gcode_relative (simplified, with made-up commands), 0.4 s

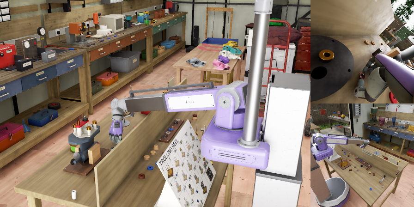R 676 -89 -4, 0 0 -100, -35 94 0, 8, tips 17 28 103, 18 68 104, 6 34 78, -8 30 71, -17 31 64. Base. Camera -128 1430 907, 34 -87 -36, -93 -36 0

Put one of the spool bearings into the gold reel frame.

G91 G1 X0.0 Y0.0 Z0.0 A0.0 B0.0 C0.0 S2.8
M100 (thumb) -0.5 3.6 0.0
M100 (index) 0.4 -3.3 -0.1
